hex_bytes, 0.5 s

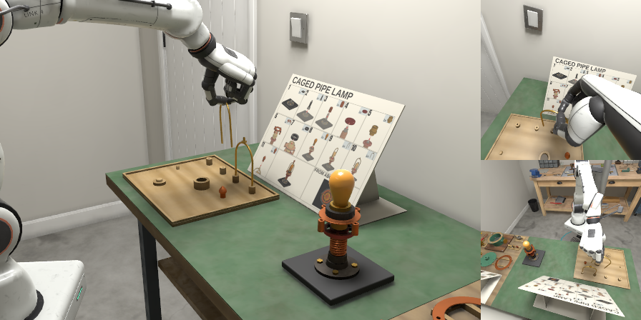R -38 333 1300, -12 93 35, 95 1 31, 0, tips 25 56 154, 27 74 157, 9 64 89, -14 61 79, -31 59 72. Camera 554, 0 35 94, 100 1 0

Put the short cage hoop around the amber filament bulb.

37C8204546CD7FFB3DFFF800800800800800800800800800800800800800800800
